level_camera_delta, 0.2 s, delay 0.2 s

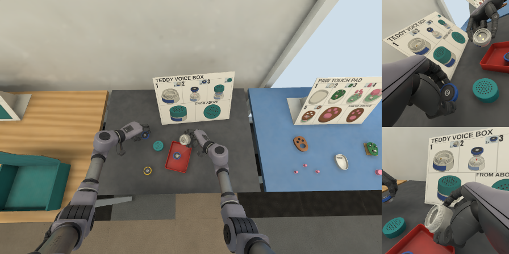R -21 850 258, -69 73 5, -8 -15 99, 33, tips 14 13 124, 23 78 126, 5 45 63, -12 43 56, -28 40 51. L -253 843 281, 24 97 11, -69 25 -68, 36, tips 15 -20 124, 23 -72 125, 5 -71 125, -12 -41 57, -27 -38 53. Base. Camera 933, 0 93 36, 100 0 0

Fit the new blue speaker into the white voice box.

R500500500500500500485t508537490i497465488m500500500r500500500l500500500 L588477475512497472485t501483496i499509498m500507498r500500499l500500499 B500500500
